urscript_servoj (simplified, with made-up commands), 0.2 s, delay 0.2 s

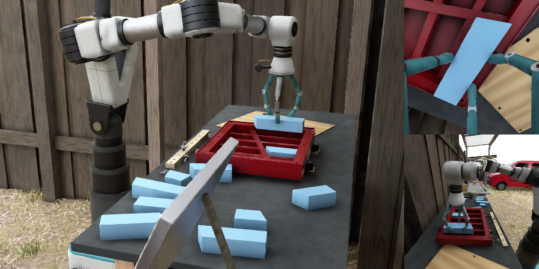R joints 109 5 -102 87 104 -80 -13, 585 130 100, 0 2 -100, -5 100 2, 60, tips 0 -39 199, 30 19 199, -30 18 199. Torso joints 291. Base. Camera 883 -1421 521, -33 90 -30, 94 35 0
servoj([1.8947, 0.0852, -1.7746, 1.5253, 1.8180, -1.3885, -0.2243])
rq_move(167)
set_thumb([0.000, -0.039, 0.199])
set_index([0.030, 0.019, 0.199])
set_middle([-0.030, 0.018, 0.199])
set_torso([0.291])
set_base([0.000, 0.000, 0.0000])

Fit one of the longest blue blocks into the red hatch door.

servoj([1.8615, 0.0682, -1.7869, 1.4985, 1.7924, -1.3673, -0.2333])
rq_move(169)
set_thumb([0.000, -0.036, 0.199])
set_index([0.031, 0.017, 0.199])
set_middle([-0.031, 0.017, 0.199])
set_base([0.000, 0.000, -0.0002])
